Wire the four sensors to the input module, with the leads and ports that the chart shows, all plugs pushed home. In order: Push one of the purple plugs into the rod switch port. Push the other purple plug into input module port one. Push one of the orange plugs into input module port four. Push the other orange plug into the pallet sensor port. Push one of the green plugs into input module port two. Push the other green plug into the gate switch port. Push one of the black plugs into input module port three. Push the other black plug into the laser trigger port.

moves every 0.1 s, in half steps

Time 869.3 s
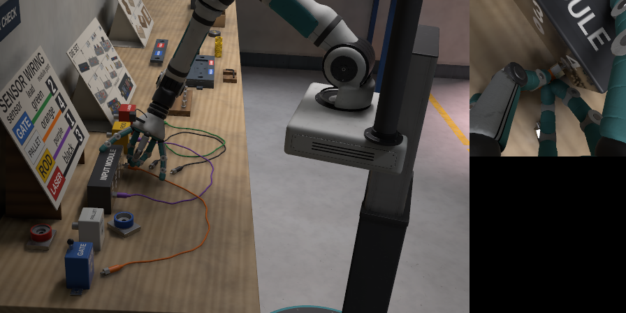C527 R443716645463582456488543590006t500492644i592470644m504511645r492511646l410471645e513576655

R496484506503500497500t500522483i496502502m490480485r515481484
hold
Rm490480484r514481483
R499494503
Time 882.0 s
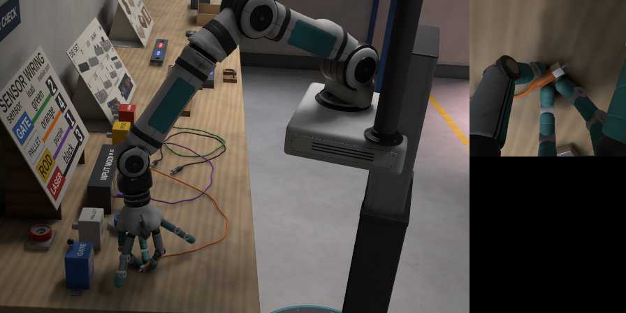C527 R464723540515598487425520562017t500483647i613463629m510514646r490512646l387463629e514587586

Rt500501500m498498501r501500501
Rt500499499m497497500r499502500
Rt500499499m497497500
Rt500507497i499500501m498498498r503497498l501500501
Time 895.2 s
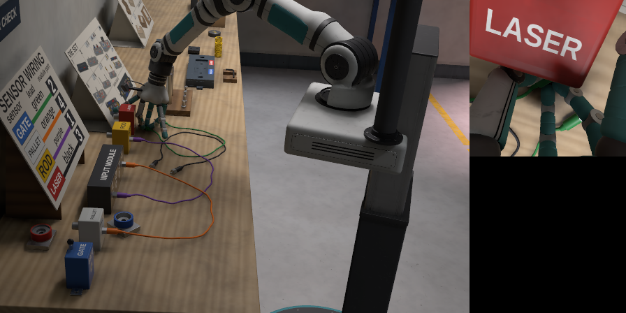C527 R442723725479597489556521580012t500486647i610464631m507511646r492512646l388463630e517598681

Rt500506498i501500499m498496499r502496499l502501502
R502500499t500502499i501500499m500499499r500499499l499500499
R500498500500500500500t500499500m500501500r499501500
R502492499m501501500l498499498
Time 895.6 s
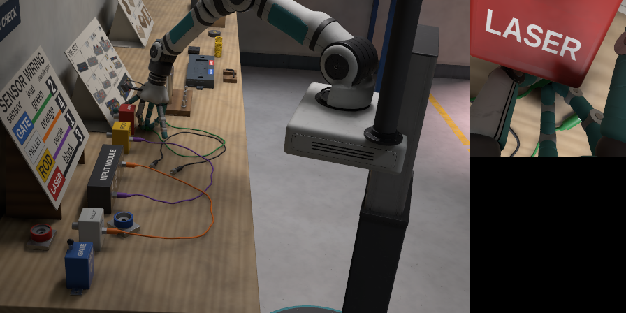C527 R442723725479597489556521580013t500485647i609465633m507512646r491512646l389464631e517598681

R502484499t500499500m501501500r499501500
R502468499t500499500m501501500r499501500
R502452499t500495500i503499497m503504500r497504500
R502444499t500493499m505506500r495507500
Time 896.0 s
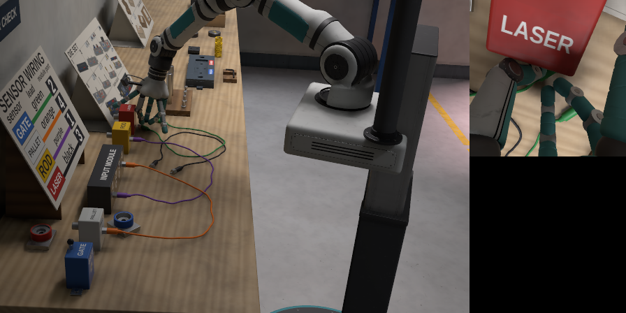C527 R442717725479597490556521580017t500483647i609465633m509513646r490514646l387463629e518593681

R502444499r496505500
R502448499i504499496
R502458499
R502470499m501501500
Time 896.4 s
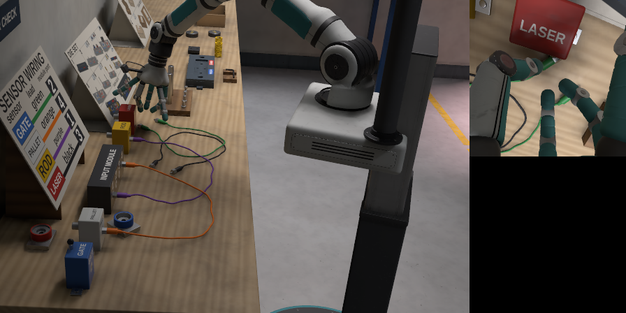C527 R442707725479597490556521580029t500477646i609465632m513518646r486519646l387463629e520587679

R502482499i502499498
R502490499
hold
Ri504499496
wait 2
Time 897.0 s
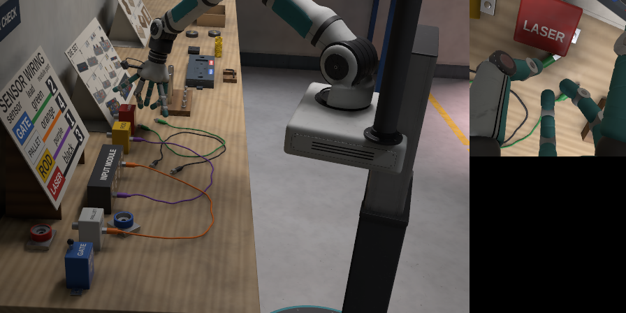C527 R442704725479597489556521580030t500477646i609465632m513519646r486519646l387463629e521586678

R508498494i502499498
R515496489
R524496484
R528496479i504499496
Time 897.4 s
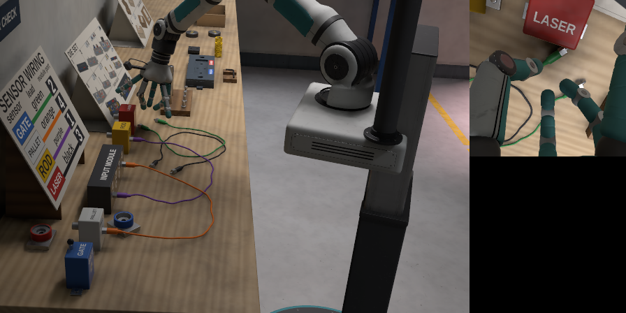C527 R446704723479597489556521580030t500477646i609465633m513519646r486519646l387463629e522583677

R525498481
R516498487
R510498494i502499498
hold
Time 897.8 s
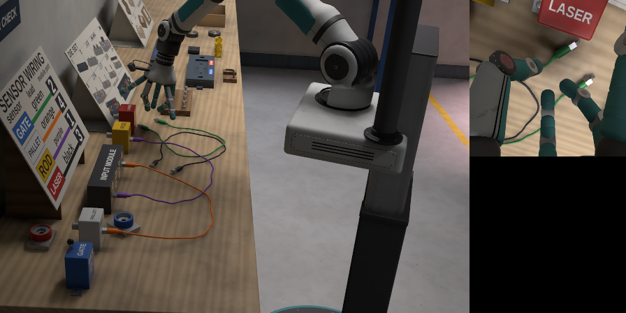C527 R449704721479597489556521580030t500477646i609465633m513519646r486519646l387463629e524580676

R502498499
Ri504499496
R500500500
R497506503498500501500
R492516508i502499498
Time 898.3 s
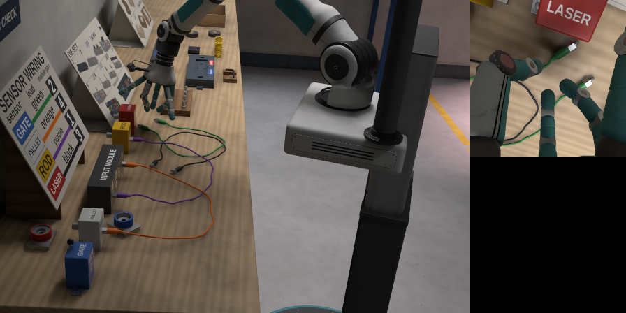C527 R448705721479597489556522580030t500477646i610465632m513519646r486519646l387463629e523580677

R484530513494502502500
R477542518493504503500
R479550517493504505500i504499496
R486552512495502504500
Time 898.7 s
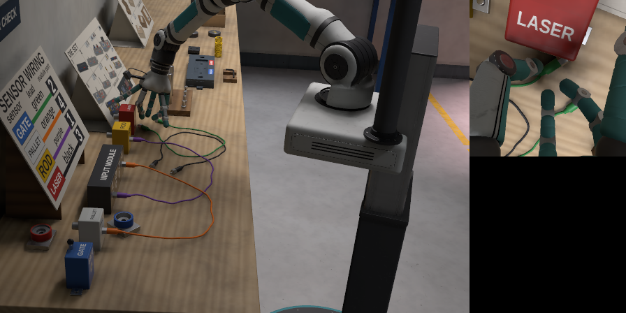C527 R443715725477596485558526577030t500477646i609465632m513519646r486519646l387463629e520591681

R493544505497502503500
R498536501
R500524500
R500516500t500501500m500499500r501499500
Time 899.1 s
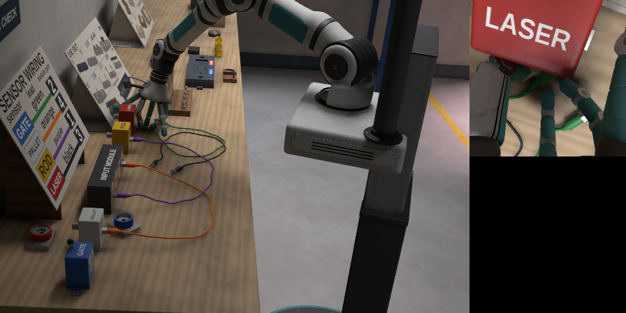C527 R442722725476596484558528577030t500477646i610465632m513519646r486519646l387463629e518598683

R502506499t500504500m498496500r503496500
R502502499
R501502497t500504500m497496500r502497501
R501502497t500504500m497496500r502497501
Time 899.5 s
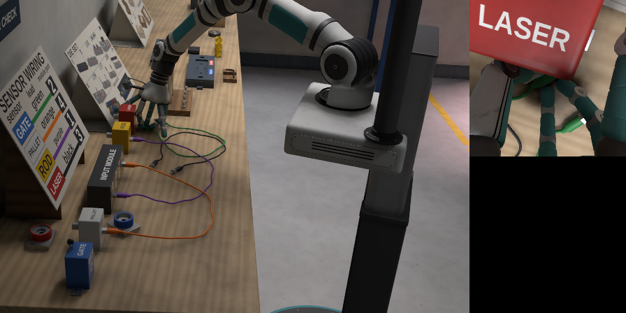C527 R442723725476596484558528577019t500482646i610465632m511515646r490514646l387463629e518599683

Rt500504500m497496500r502497501
Rt500504500m497496500r502497501
Rm497496500
Rt500499500m497496500r499501500
